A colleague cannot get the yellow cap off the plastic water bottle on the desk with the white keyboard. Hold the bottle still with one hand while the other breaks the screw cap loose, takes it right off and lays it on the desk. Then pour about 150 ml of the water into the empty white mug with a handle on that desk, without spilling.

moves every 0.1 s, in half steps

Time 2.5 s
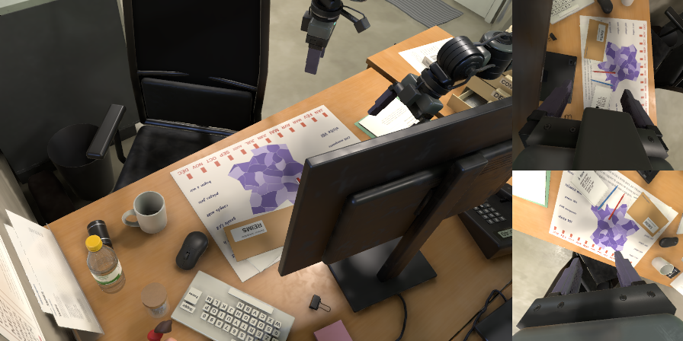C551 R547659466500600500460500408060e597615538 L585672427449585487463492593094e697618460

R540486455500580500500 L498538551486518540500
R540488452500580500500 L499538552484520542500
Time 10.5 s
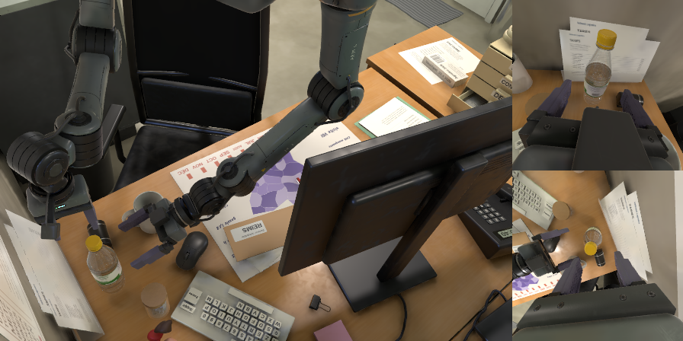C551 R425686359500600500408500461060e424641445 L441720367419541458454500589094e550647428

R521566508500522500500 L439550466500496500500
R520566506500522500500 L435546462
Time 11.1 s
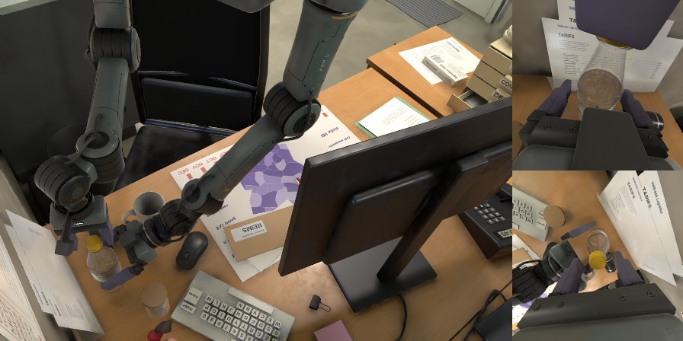C551 R428702360500600500403500476060e433642446 L425731359419541457453500588094e528648415

R500506500
hold
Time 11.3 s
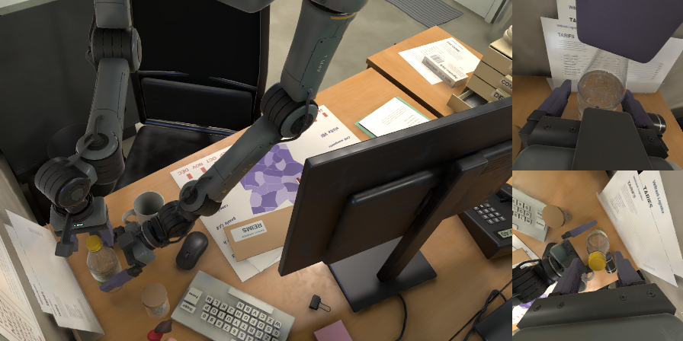C551 R428703360500600500403500476060e433642446 L424731358419541457453500588094e527648414

hold
R500500500500500500460 L500500500500500500460
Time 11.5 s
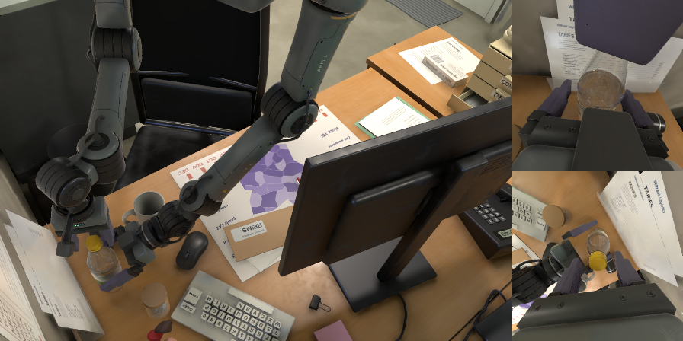C551 R429703360500600500403500476060e433642446 L424731358420541457453500588094e527648414

R499500499500500500460 L500500500500500500460
R500500500500500500460 L500500500500500500460
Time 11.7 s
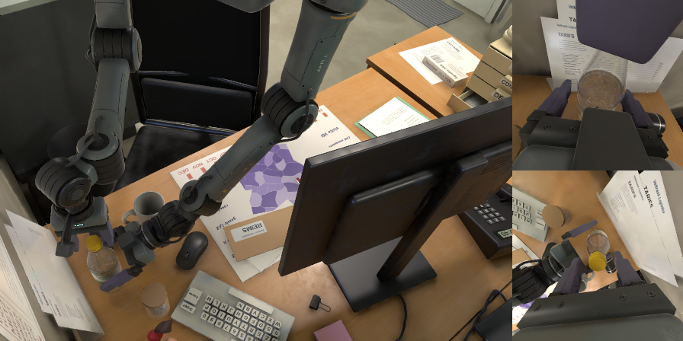C551 R428703360500600500403500476051e433642446 L424731358420541457453500588092e527648414

R500498500500500500460
R500500500500500500460 L500500500500500500460
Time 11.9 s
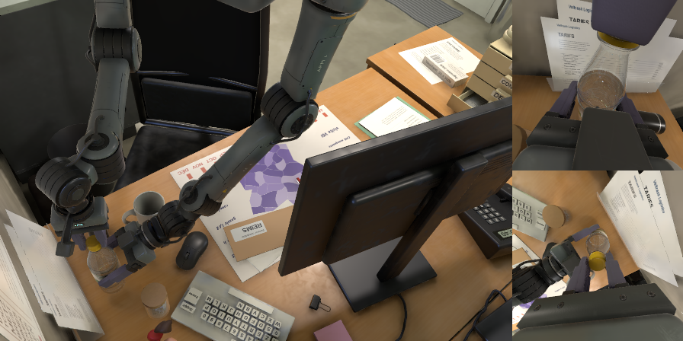C551 R428703360500600500403500476030e433642446 L424731358420541457453500588067e527648414

R500500500500500500469 L500500500500500500460
L500500500500500500490
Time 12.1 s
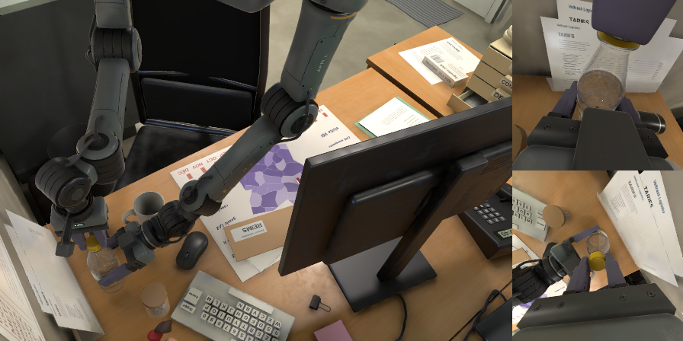C551 R428703360500600500403500476030e433642446 L424731358420541457453500588066e527648414

R500500500500490500500 L500500500500500500490
R500500500500476500500 L500500500500500500490
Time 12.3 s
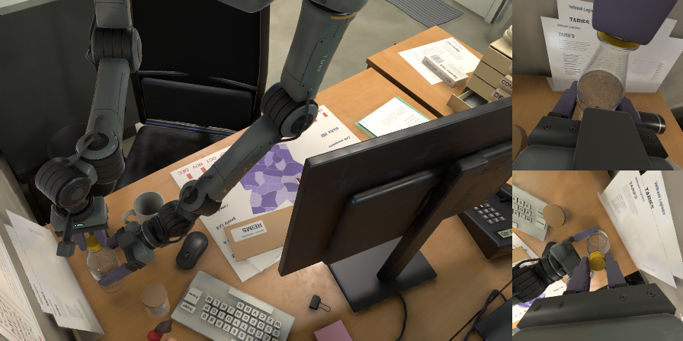C551 R428703360500600500404500472030e433642446 L424731358420541456452500588066e527648414

R500500500500454500500
R500500500500434500500
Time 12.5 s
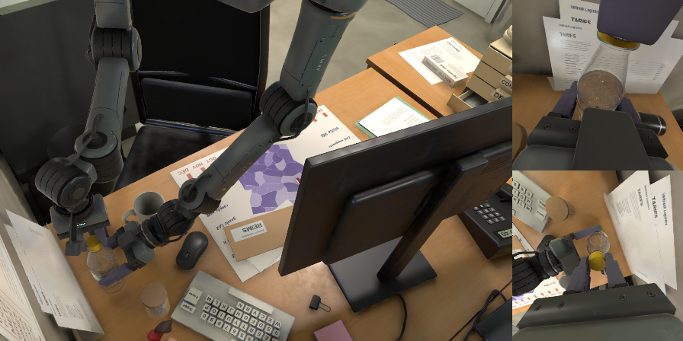C551 R428703360500600500411500455030e433642447 L424731358421541455451500587066e526648415

R500500500500416500500
R500500500500402500500
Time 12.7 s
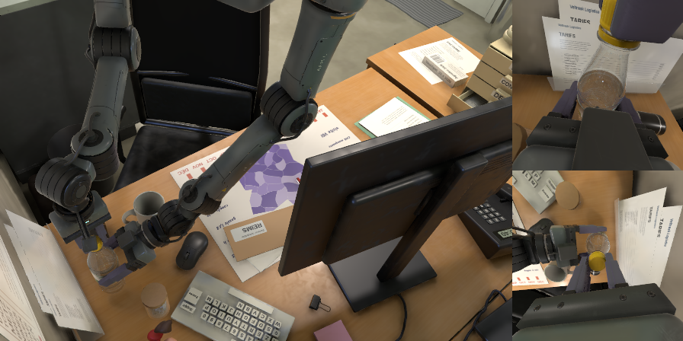C551 R428703360500600500431500427030e432643448 L424731358420541456452500588066e527648415

R500500500500398500500
R500500500500398500500
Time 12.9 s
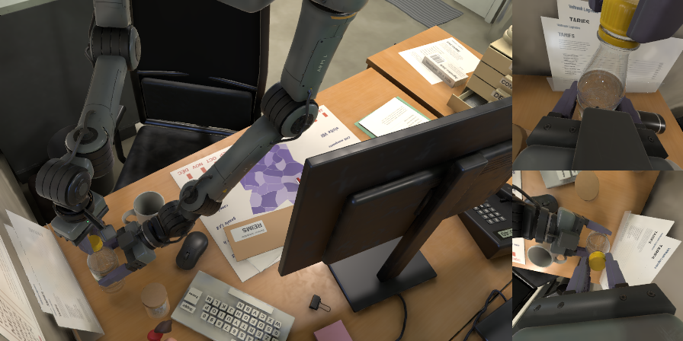C551 R428703360500600500465500406030e432643450 L424731358420541457453500588066e527648414

R500500500500396500500
R500500500500396500500
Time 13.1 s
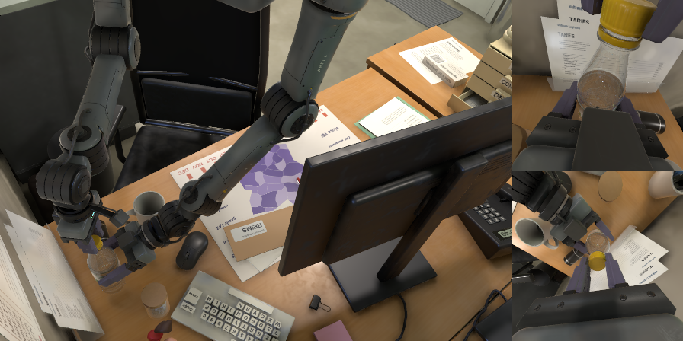C551 R428702360500600500504500400030e431644451 L424731358420541457453500588066e527648414

R500500500500398500500
R500500500500398500500
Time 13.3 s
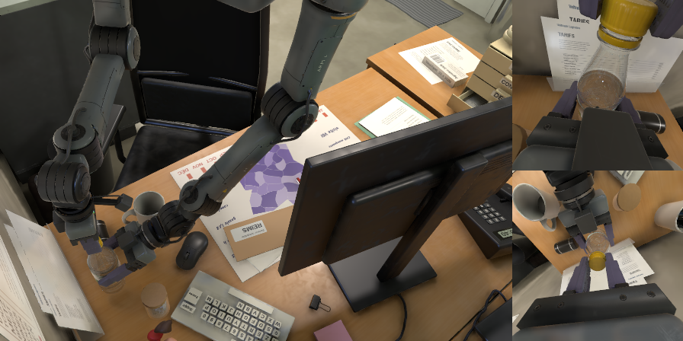C551 R428702360500600500543500409030e431644451 L424731358420541457453500588066e527648414

R500500500500398500500
R500500500500396500500
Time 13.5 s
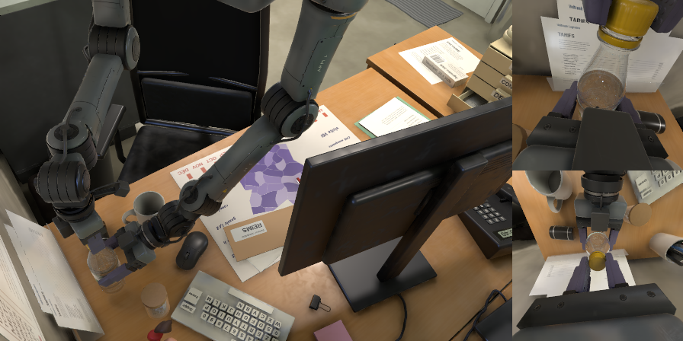C551 R428702360500600500574500433030e431644451 L424731358420541457453500588066e527648414

R500500500500396500500
R500500500500398500500
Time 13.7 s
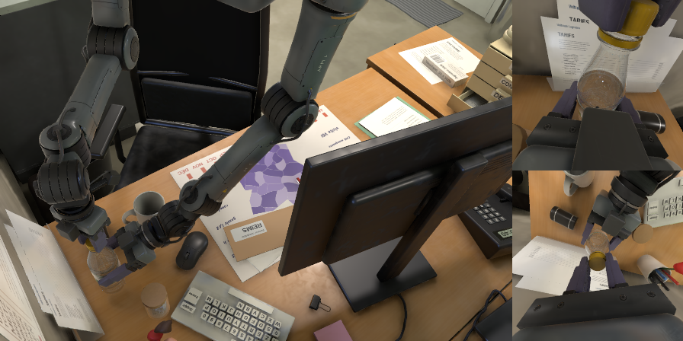C551 R428702360500600500595500467030e430644450 L424731358420541457453500588066e527648414

R500498500500398500500
R500498500500398500500
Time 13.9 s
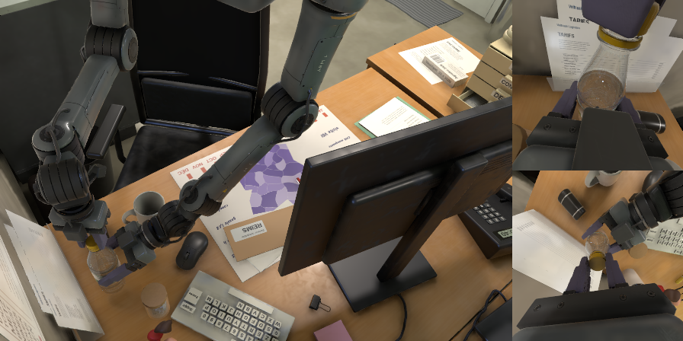C551 R428702360500600500600500506030e430643449 L424731358420541457453500588066e527648414

R500498500500396500500e491490476
R500496500501396501500
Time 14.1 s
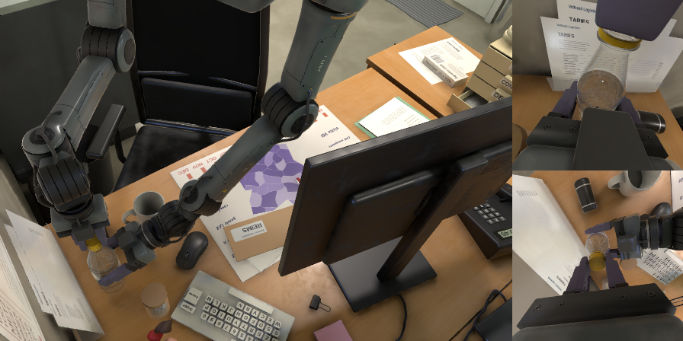C551 R428702360500600500589500545030e429642447 L424731358420541457453500588066e527648414

R500496500501398501500
R499496499500398500500
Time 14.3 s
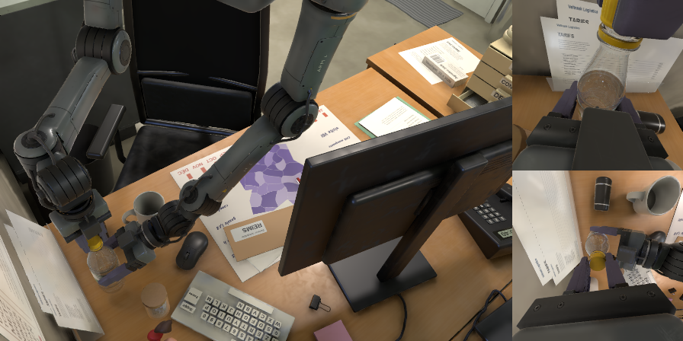C551 R429702361500600500565500576030e427641444 L424731358420541457453500588066e527648414

R499496499501396499500
R499494499501396499500e491488476
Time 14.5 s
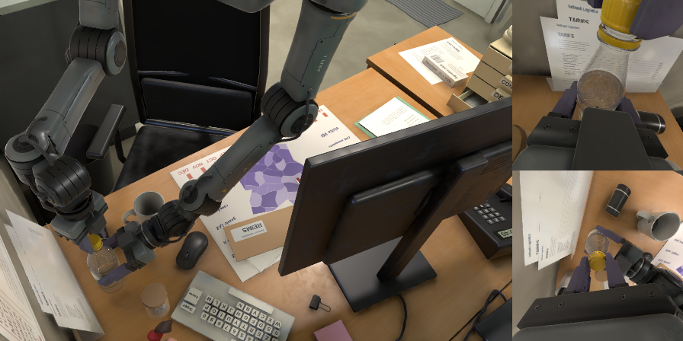C551 R428702360500600500530500595030e425640441 L424731358420541457453500588066e527648414

R500494500500398500500e499496490
R500494500500398500500e507500499
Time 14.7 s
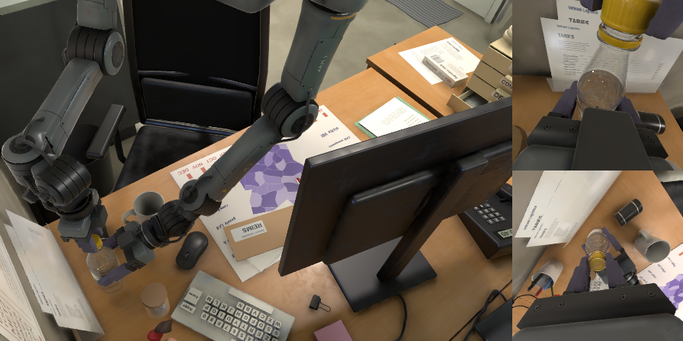C551 R428702361500600499492501600030e424639440 L424731358420541457453500588066e527648415

R500494500500396500500e511500500
R500494497500398500500e507498496
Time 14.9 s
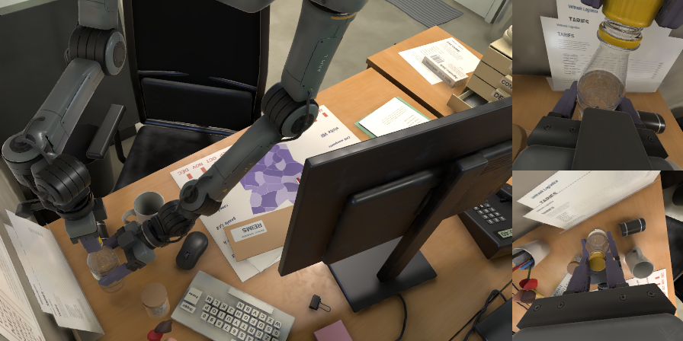C551 R428701360500600499454501589030e425639440 L424731358420541457453500588066e527648415

R501496499501426501500e504498496
R500500500501466501500
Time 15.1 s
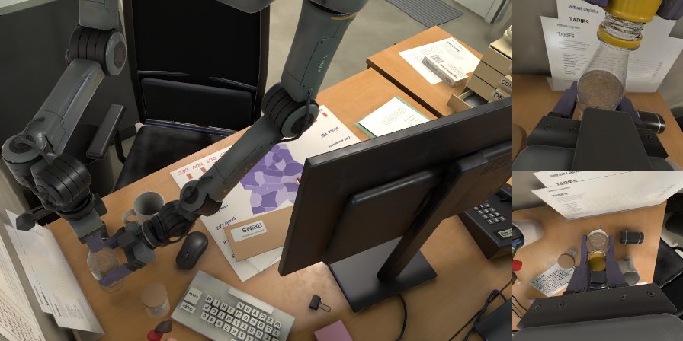C551 R429701360500600500434500575030e426639440 L424731358419541457453500588066e527648415

hold
hold
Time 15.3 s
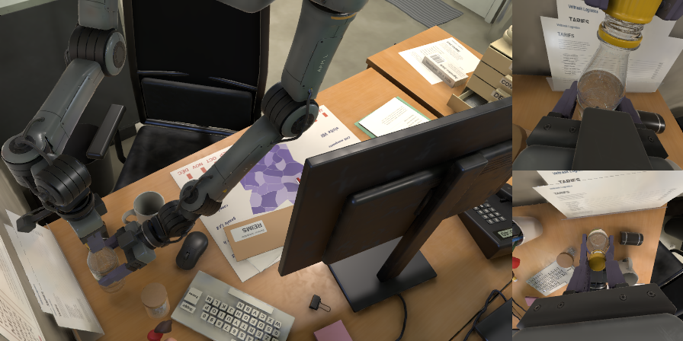C551 R429701360500600500433500574030e425639440 L424731358420541457453500588066e527648415

hold
Re505504509
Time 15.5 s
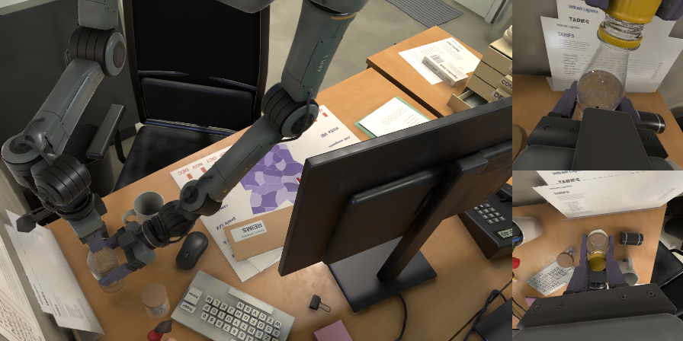C551 R429701360500600500433500575030e425639440 L424731358420541457453500588066e527648414

Re512510519
R500500500e515512522
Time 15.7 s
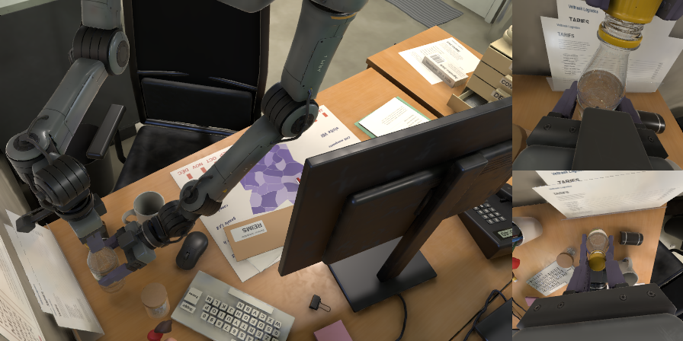C551 R429701360500600501433500575030e427640441 L424731358419541457453500588066e527648414

Re512512522
Re509510522
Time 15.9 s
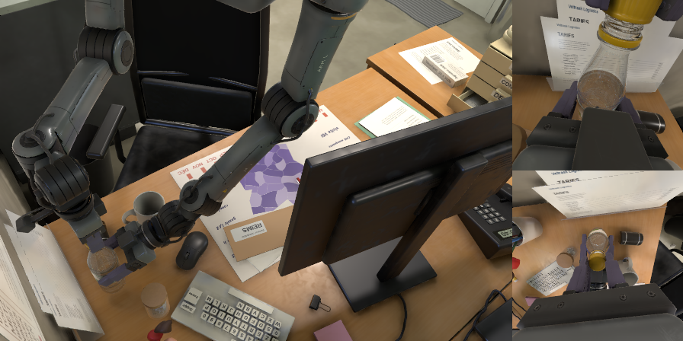C551 R428701360500600500433500575030e428641444 L424731358420541457453500588066e527648415

Re508510520
Re506508519
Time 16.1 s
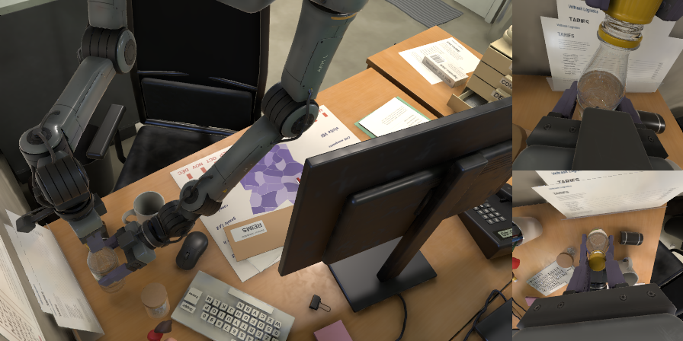C551 R428701360500600500434500575030e429642446 L424731358420541457453500588066e527648415

hold
R500494500e505504514
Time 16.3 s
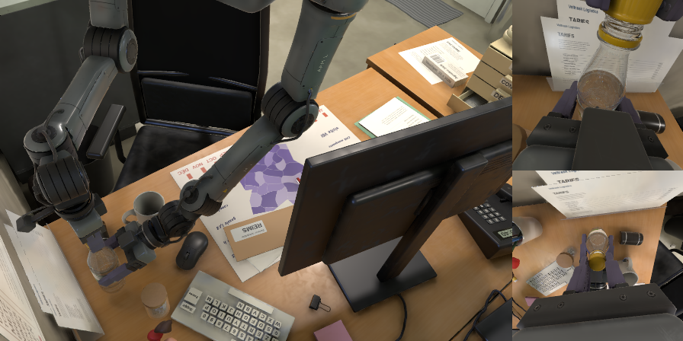C551 R428701360500600500434500575030e430642447 L424731358420541457453500588066e527648414

R499484499
R504480513
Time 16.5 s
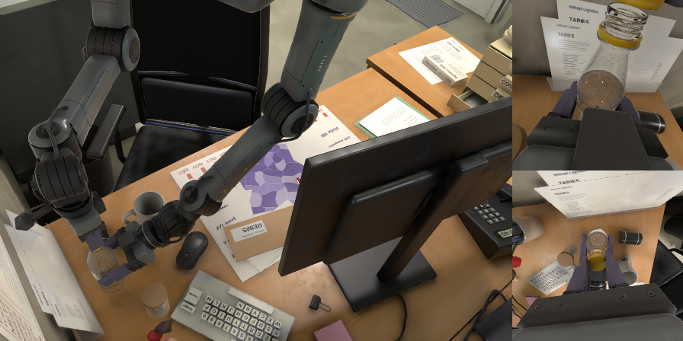C551 R428699361500600500434500575030e431643448 L424731358419541457453500588066e527648414

R508478536
R516488564500502500500
